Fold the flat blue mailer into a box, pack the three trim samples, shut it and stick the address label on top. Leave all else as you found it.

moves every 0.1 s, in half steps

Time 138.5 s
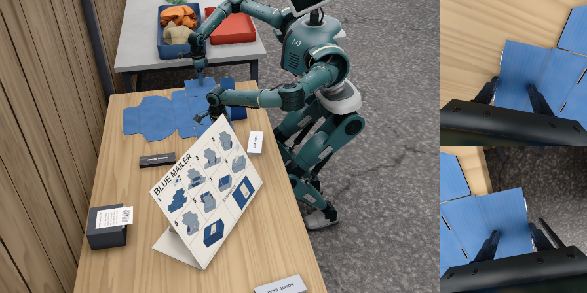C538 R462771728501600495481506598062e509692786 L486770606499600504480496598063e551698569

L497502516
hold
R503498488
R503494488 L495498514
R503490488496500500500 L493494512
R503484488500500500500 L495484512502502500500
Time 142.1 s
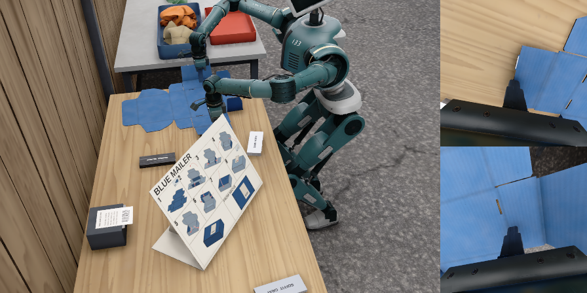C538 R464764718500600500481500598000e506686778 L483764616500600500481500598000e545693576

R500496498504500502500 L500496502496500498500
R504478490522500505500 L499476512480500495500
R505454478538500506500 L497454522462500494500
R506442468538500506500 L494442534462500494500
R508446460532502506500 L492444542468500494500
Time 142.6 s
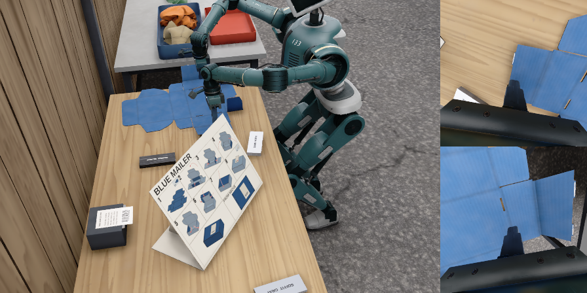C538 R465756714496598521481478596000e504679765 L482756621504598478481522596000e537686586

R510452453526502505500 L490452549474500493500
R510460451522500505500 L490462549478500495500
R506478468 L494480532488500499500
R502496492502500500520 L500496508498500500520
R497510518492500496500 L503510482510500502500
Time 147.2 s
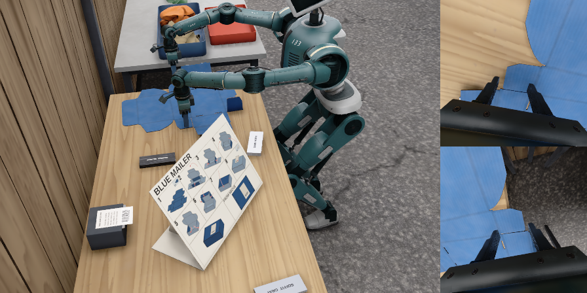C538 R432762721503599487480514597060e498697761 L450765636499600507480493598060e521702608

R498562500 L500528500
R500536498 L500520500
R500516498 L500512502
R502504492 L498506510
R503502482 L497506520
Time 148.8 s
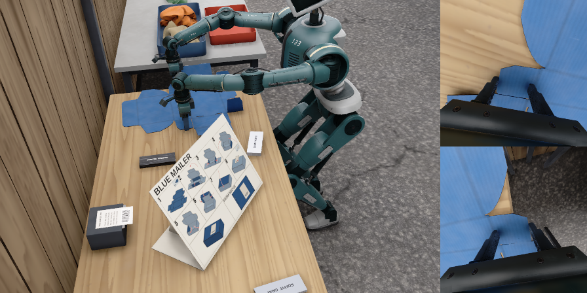C538 R433770715502600491481509598063e497700757 L450770636500600504480496598062e521705610

R515500429504498500500 L508500464
R515502431 L508500464
R513500435 L508500468e515490469
R511500443496500500500 L507498478e513492475
R512496459498500500500 L504488494500502500500e506490492
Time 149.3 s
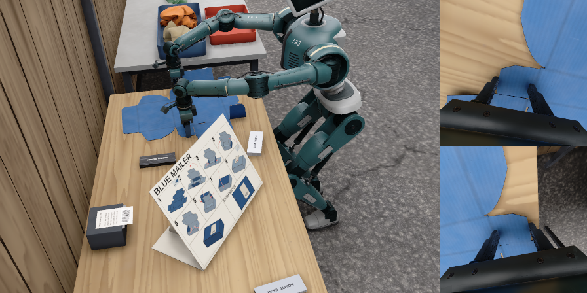C538 R435770702501600496481504598062e496699747 L452770623499600505479495598062e524703601

R509488474502498500500 L503478512496502500500
R507478478506498500500 L499470524494502498500
R509472474506500502500 L497468528494500498500
R510468467504500500500 L496466534496500498500
R510470463502498498500 L494468536500502500500
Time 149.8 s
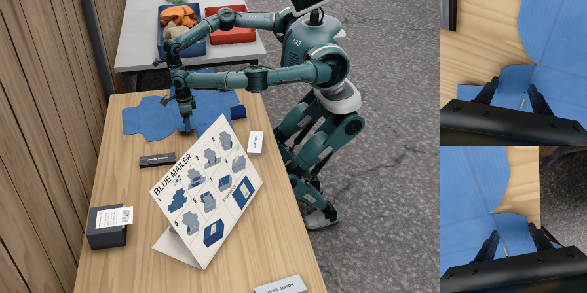C538 R436763699499600505481495598062e497695742 L452762624501600495479505598062e523698605

R509484470 L495484530
L497500520504502500500
R505510488494500498500 L499506516
hold
L499508514
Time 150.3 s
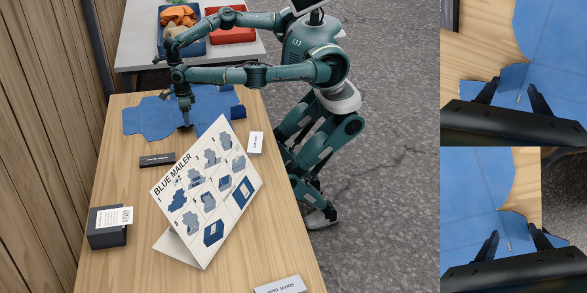C538 R437760697498600506480494598062e497694740 L452758627501600494480506598062e522697607

R505508486 L499506516508502502500
R507496476488498495500 L495494530514500501500
R510482461480498493500 L492482544520500503500
R510478455470500493500 L490478553530502505500
R510472457464500494500 L492474546536500506500
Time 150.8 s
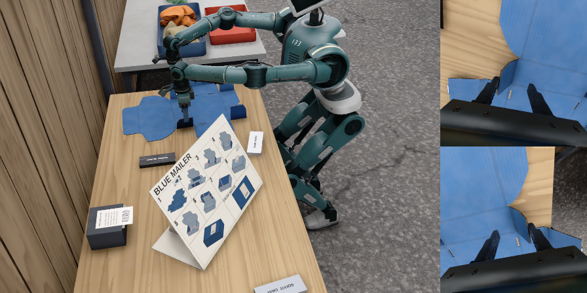C538 R439757691502600493480507598060e497694741 L451755634499600507480493598060e523696606

R510474453462500494500 L492478546538500508500
R510482451464500492500 L490484549536500508500
R510496451464500492500 L488498549536500508500
R508508456466500494490 L490514547536500506490
R506526464472500495500 L492528536530500507500
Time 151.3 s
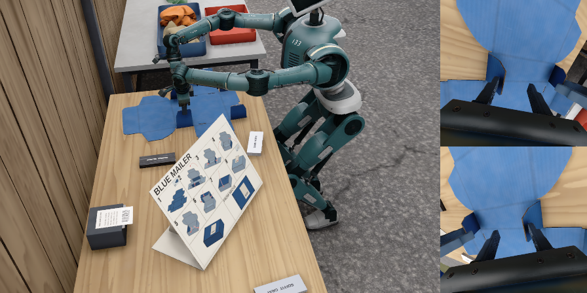C538 R441753679508592463481538591060e496698747 L448752645492593537481462591060e524702601

R503540476480500497482 L495540524520500505481
R501548486492500498500 L497546514506500502500
R502546492502500500500 L498548508496500498500
R502542494506500502500 L498544504494500498500
R500534496506500502500 L498534504496500500500
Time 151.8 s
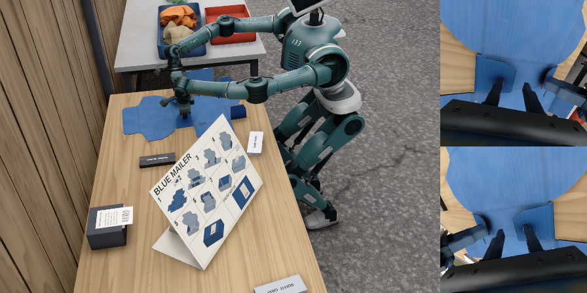C538 R442765674509588454482547587040e496706746 L447764651491589546482453587040e524709602

R500520498 L500518504
R500504498 L500508504498500498500
R502472492502500500500e500476492 L498478510498500498500
R501434488504500500500e503458488 L499440512496500498500e494460510
R500406508510500502500e504444492 L504410492490500498500
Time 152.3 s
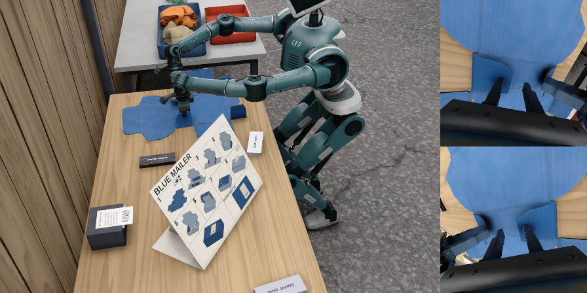C538 R442760672509590457482544588040e496702744 L447759652491590543482456588040e523706604

R504410532516500503520e506438506 L512408467484500497520
R538452532526500505500 L544438456482500495500
R575494522536500506500 L574468454482500497500
R586534508536500506500 L587492444482500497500
R578564496532500504500 L587504432482500495518
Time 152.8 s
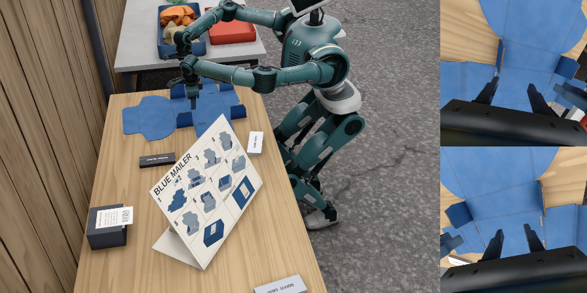C538 R455750678503598481480519596048e498687749 L461745641494596527481472594060e531693591

R570584489530500505500 L574520420480500495500
R561586485526500505500e500500456 L564534411480500495500
R540568490516500503500e498508464 L558540407482500495500
R514544495 L554542407482500495500e548504454
R502532500 L550546414482500495500e542504462
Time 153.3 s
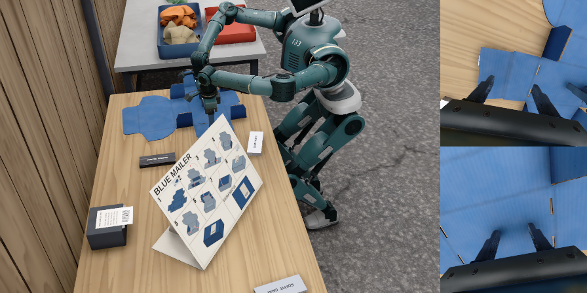C538 R468769676500600500480500598060e498688741 L479753617498599510480490597079e545692575

R500528500500500500500 L544550424484500495500
R500522500 L528556453490500496500
L509560486
L500544500
L496518502
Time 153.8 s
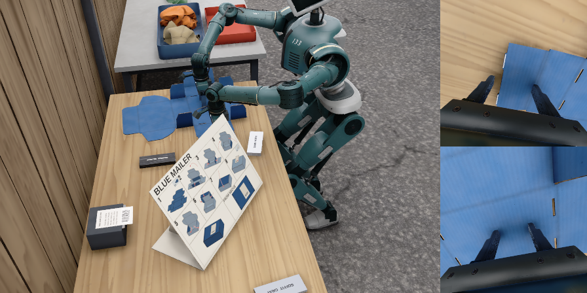C538 R468771676499600500480500598060e498689741 L485766607500600502480498598079e550697571

hold
L498500500
hold
L500502508
L501506520
L499506524500498500500
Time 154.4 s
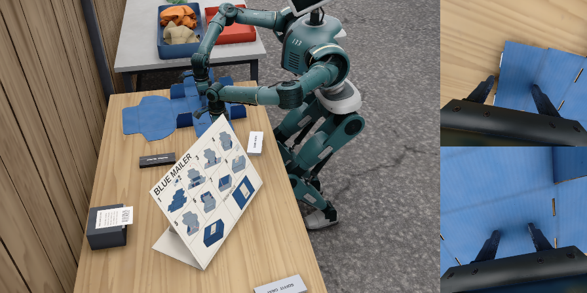C538 R468771676499600500480500598060e498689741 L486767608500600502480498598079e549697571

L497506520
L495494516498500500500
R500522500 L493480520498502498500
L493470528498500498500
L492470532498500500500
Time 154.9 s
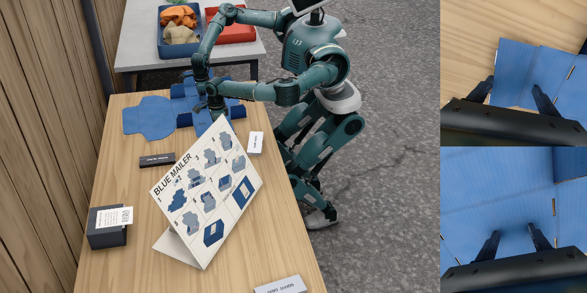C538 R468771676499600500480500598060e498689741 L485765612500600499479501598081e547695573

L490474539502502500500
L488476545508502500500
L488480549514502501500e492490510
L488480549522500505481
L488482545530500507500
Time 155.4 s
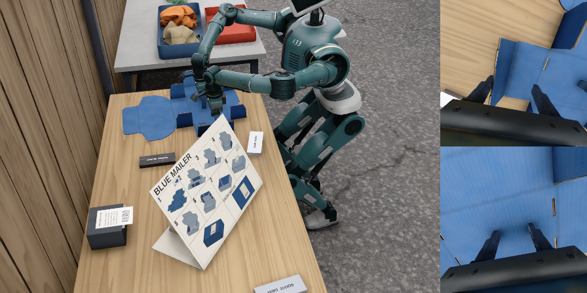C538 R468771676499600500480500598060e498689741 L483755623499600505479495598077e544692577

L490484537534500506500
L490492535536500508500
L490500541538500508500
L488510541540500508500
L490516539538500508500
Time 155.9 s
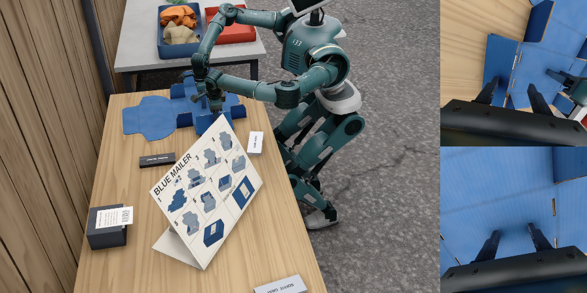C538 R468771676499600500480500598060e498689741 L481753632493594534480465591061e548699572

L491528528524500505500
R500520502 L493538520506500500500
R501486516498500498500 L495544514496500498500e483506513
R502442536496500498500 L496542510494500498500
R498404552492498498500 L498528506
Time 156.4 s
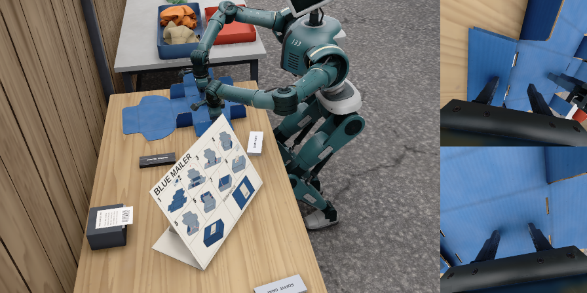C538 R468765680500600499480501598060e499686746 L479763639491589545481454587060e546703573

R501400562492498498510
R494426578494500498500
R487454597496500498500e526480589
R483474609496498498500e528492591
R481484611496498498500e530502587
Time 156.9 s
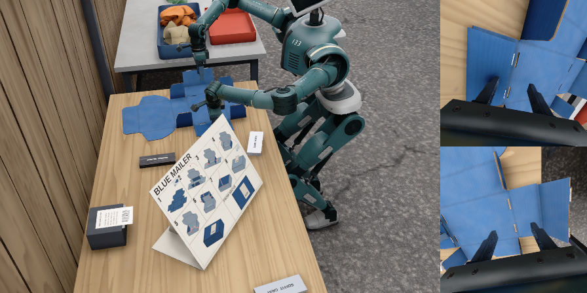C538 R465747703501600493479507597070e505679770 L479764639491589544481455587060e546704573

R481500607498500498500
R483516599498500498500
R487542571
R492566536
R497552512
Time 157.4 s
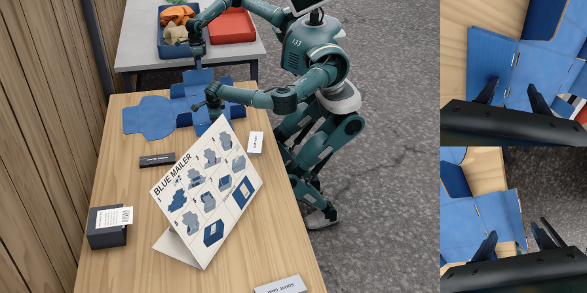C538 R461755725502600491479509597070e510685785 L479764639491589544481455587060e546704573

R498522504
hold
hold
R503496486498502500496 L500508500
R507494472496504500490e495490488 L500510500
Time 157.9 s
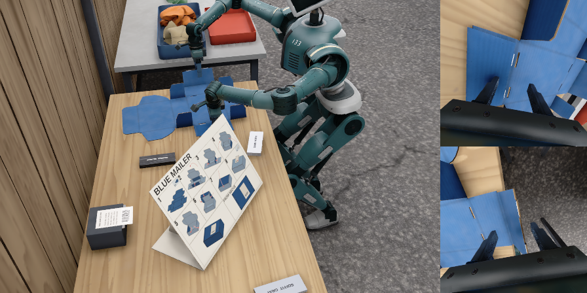C538 R461757725502600491479509597070e510686785 L479764639491589544481455587060e546704573

R508492462494502498500 L500510498
R506492458492500498500
R506490456488500497500
R508486456484500497500
R508490458480500497500
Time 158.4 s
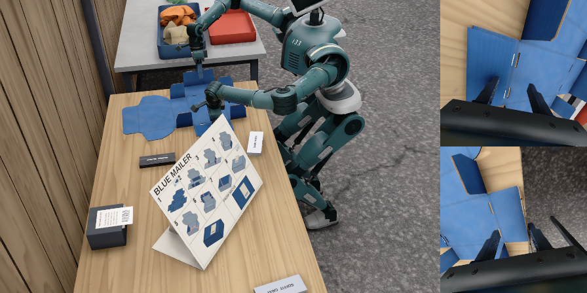C538 R463754713504598481480519596060e508686782 L479764639491589544481455587060e546704573

R508496460476500495500
R506504462474500495500
R504508464474500495500
R504514468472500493500
R503518472472500493500
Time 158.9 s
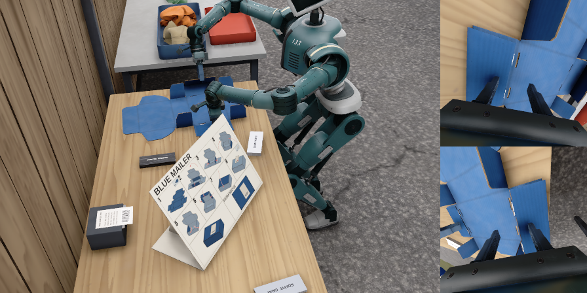C538 R465755703509591459482542589060e508692784 L479764639491589544481455587060e546704573

R503528480e498522504
R501538484500500500500e491506486
R501542486506500502500
R502540490504500502500 L500508500
R502526494 L500504500
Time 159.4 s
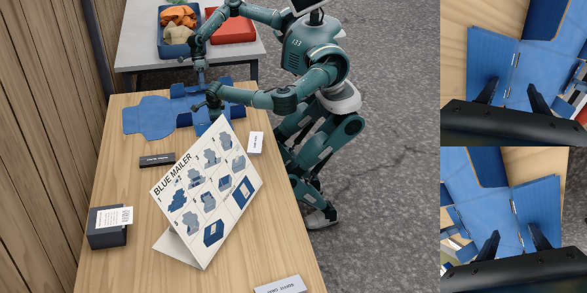C538 R466764699509589455482546587060e506696782 L479764639491589544481455587060e546704573

R500508500504500500486 L500498496498500500486
R497484514516500501500 L501482484486502497500
R495466528528500505476 L503466470472502495476
R492466544534500506500 L506466456466502494500
R489480559536500508480 L511480441464500492480
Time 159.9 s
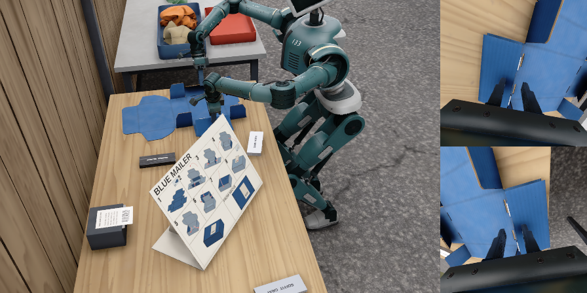C538 R465759705506596472481529594032e506689780 L480759633494596528481471594032e544698575

R486514575542500508500e501470486 L514514425457500490500
R484542579544500508477e497480482 L514542421455500490477
R489540557530502505500 L511540443470500493500
L505536474
R500522500
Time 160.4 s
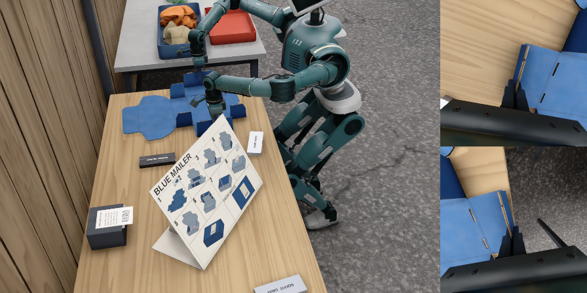C538 R462762719499600500480500598002e506684777 L483762618499600500480500598003e544693576

R500516498504500498500 L498516502496500498500
R502496490520500503500 L496496510480500495500
R505472478538500506500 L495470522464500492500
R506448466538500506500 L494448536464500492500e449452574
R510440453528500505500 L492442548472500493500e458454576
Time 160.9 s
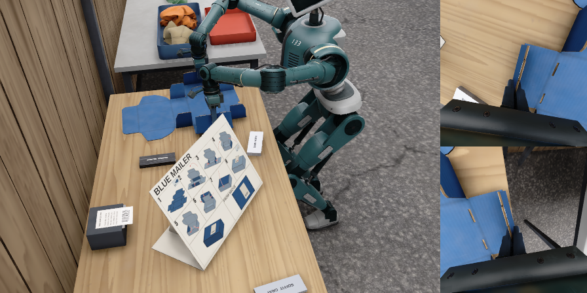C538 R462756716494597525480475595002e504678764 L482756621505597476480525595002e536687587

R513450441518500503500 L489450561480500495500
R513464437514502501500 L489464563488500497500
R510484451 L490484549498500498500
R505504478492500496517 L495506524508500500517
R500522504482500495500 L502522496520500501500
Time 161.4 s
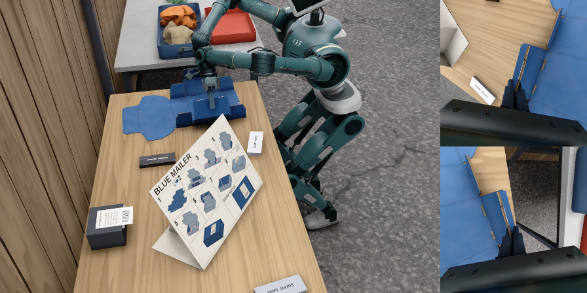C538 R464746707491591540482459589003e504673749 L480746630508591459481542589003e529681602

R495530526474500493539 L505532474528500505540
R492530542464502492500e506518592 L508530458534500508533
R492534544460500492536 L510534457540500508539
R494536534464500494500 L506536464536500506500
R495524520472500493500 L505522478528500505500
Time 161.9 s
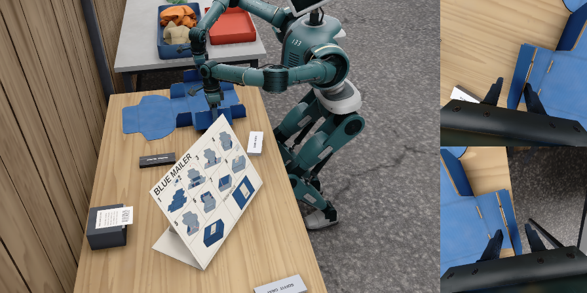C538 R463756717497599511480489597051e506679771 L482755621502599489480511597048e540688582

R498476504482500495500 L502472496518500503500
R504428490490502498500 L497426512510500502500
R513414483494510500500 L490414533506500502500
R523430483496522498540e518464499 L482434551504500500540
R535460482498546498500 L471468571500500500540e461476556
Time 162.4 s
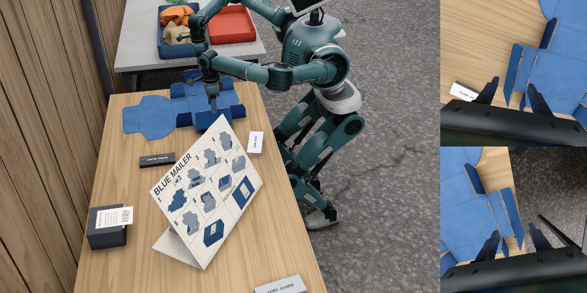C538 R465741715500600500488500599060e510675776 L480740627500600500480500598064e541685582

R545486482500568500500 L464498588498500500540
R551500484500576500500 L461510596498500500538
R553504483500578498500 L461514596
R553504481500578498500e516472497 L461514596
R553504481500578498500e518468493 L464512588
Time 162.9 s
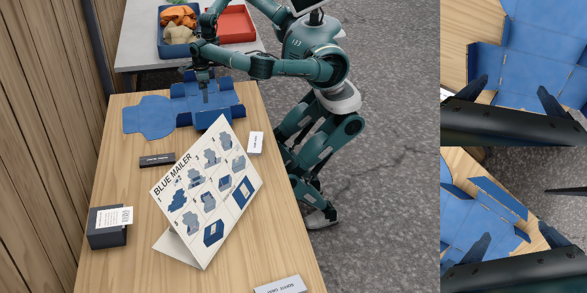C538 R479740710500600500554500584100e514668776 L470742652501600499480502598109e527685604

R553502483500578498500e518470493 L479508555
R553502483500578500500e516474493
R555504481500578500500e508486498 L498500498
R551504484500574498500e506488496 L500500498500500500500
R530502491498546498500
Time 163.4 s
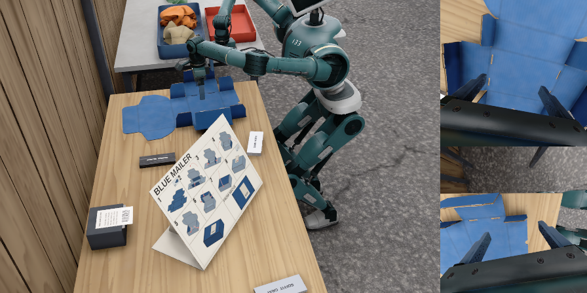C538 R493740705500600500596500527100e517662774 L467743659501600499480502598110e524685611

R510500496500516500500
hold
hold
R498526502 L498546502
R498552502 L498592502
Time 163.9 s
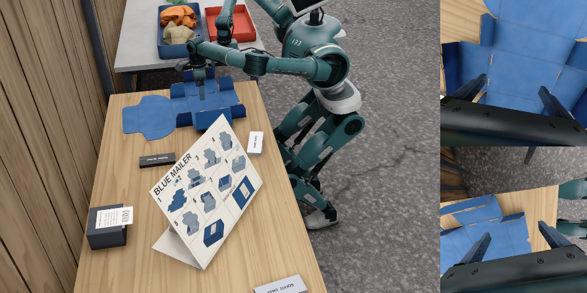C538 R494742705500600500598500520100e517662773 L467746659500600498480502598110e523687611

R496564502e474538501 L498614504
R496562502e472542503 L498604502
R498562504e474540501 L500576504
R496556502500502500490e474544503 L500546502
R492534500e482534503 L500532500
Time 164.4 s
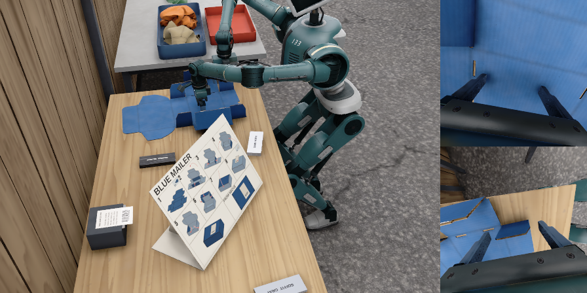C538 R494759706500600500598500520097e510672773 L467769660501600499480501598110e521699611

R486512499 L500534498
R480502497 L500536498
R478500497
R476492495498500506500
R474482495497500512500
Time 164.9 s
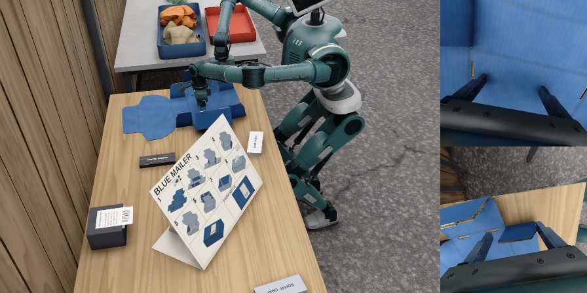C538 R490760705499600500598501519091e508674773 L466770660500600500480500598109e521699611

R464468494495500518500
R453462490495500522500
R445466489497500520500
R441476489499500512500
R435490487500500500500
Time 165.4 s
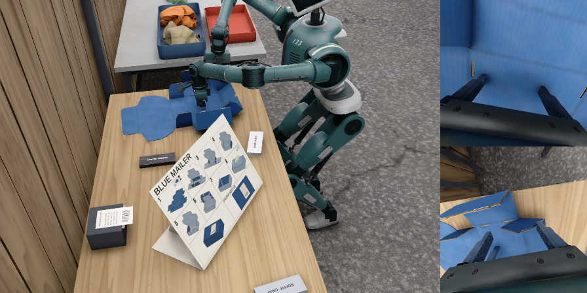C538 R481751703486599497597515520091e510671773 L466770660499600500479500598109e521699611

R431504485502500490500 L504536498
R431518485503500486500
R437528487503500486500e472530455
R449532490502500490500e480524465
R464528494500500496500
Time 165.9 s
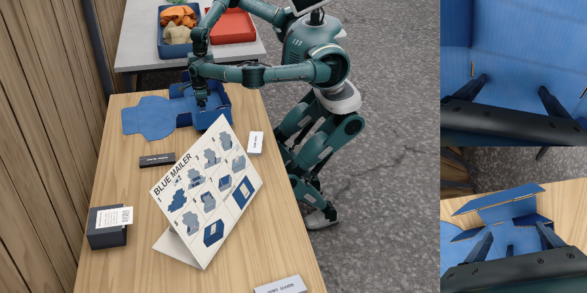C538 R466752699500600500598500520090e504677762 L466770660499600500479500598109e521699611

R480522499
hold
hold
hold
L507484484496500496500
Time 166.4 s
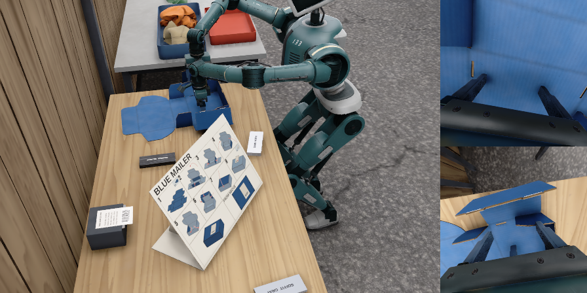C538 R464753699501600500598499519090e503678761 L466770660499600500479500598109e521699611

L511432471496498496500e515452477
L510392467e524434467
L521392471500500500500e526438467
L543418486500500500500
L566442507
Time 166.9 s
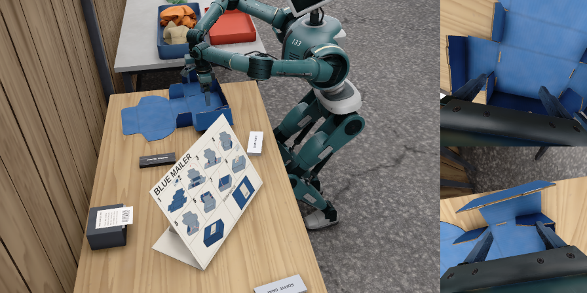C538 R464753699501600500598499519090e503678761 L474746653500600498478502598110e527685603

L585466526
L590488540
L574510545
L552524544
L528534535
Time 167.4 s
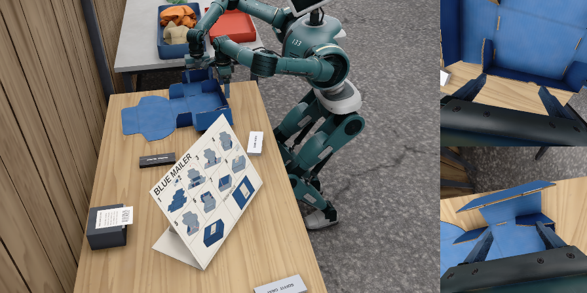C538 R464753699501600500598499520090e503678761 L493746664500600498478502598110e530681600

L509538522
L500536510
R498508500500500502510 L498530504e494510504
R490478498 L496524498e498504502
R478450495 L494528498
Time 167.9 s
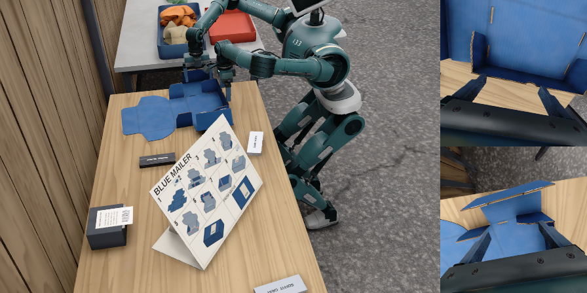C538 R462749699501600500598499519100e503678761 L494751666500600499478500598109e529683601

R447454490500498502500 L496528498
R419480484500496502500
R407498482
R409502482500498500500
R423522484
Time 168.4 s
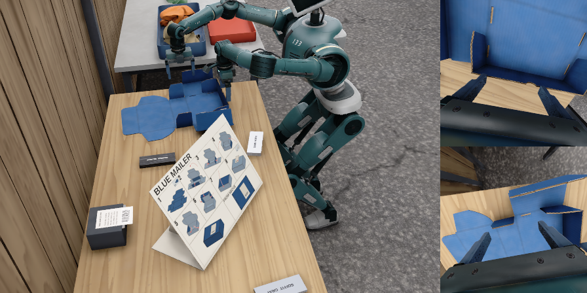C538 R442745694501600500598499521100e499683746 L494751666500600499478500598109e529683601

R439550487500498502500
R464576494
R486584499
R494556502
R496522500
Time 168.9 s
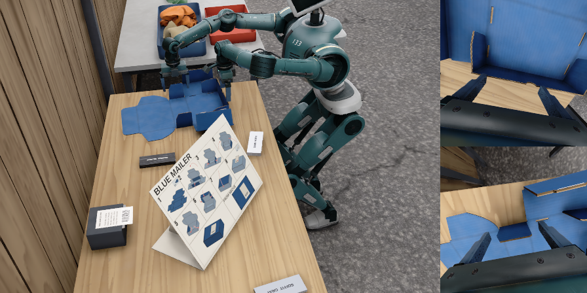C538 R436760693500600500598500522100e497695737 L494751666500600499478500598109e529683601

hold
hold
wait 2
R496504500
R494506500
hold
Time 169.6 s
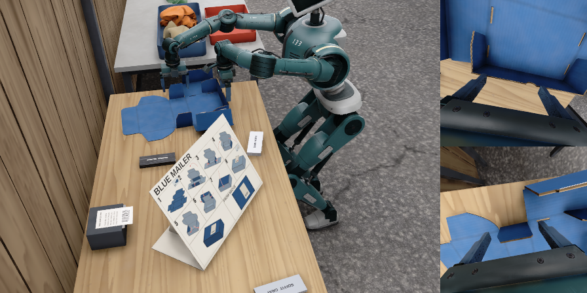C538 R436761693500600500598500522100e497696737 L494751666500600499478500598109e529683601

hold
hold
R504502500500500500490
R510502500500498500500
R514504503 L496528498
R516504505500500498500e501480518
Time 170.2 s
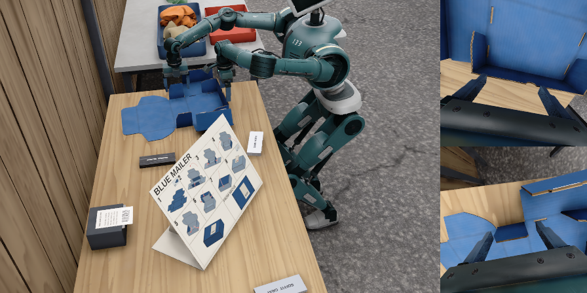C538 R438761693499600500597501523090e497694740 L494751666499600499478500598109e529683601

R516494505502500492500e502484504
R522484503503500486500
R532474504505500480500
R540468508505500476500
R549472510505498478500
